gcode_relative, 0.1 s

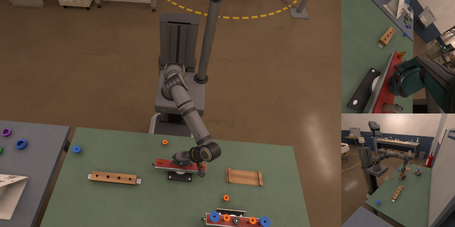R 526 80 116, 0 1 -100, -23 -97 -1, 23, tips 10 21 104, 18 57 105, 3 57 104. Base. Camera 900 58 1109, -54 -5 -84, -11 99 1

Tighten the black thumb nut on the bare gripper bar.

G91 G1 X0.0 Y0.0 Z0.0 A0.1 B0.0 C5.6 S24.2
M100 (thumb) -0.5 -3.0 0.5
M100 (index) -0.1 1.8 0.5
M100 (middle) -0.1 1.7 0.1
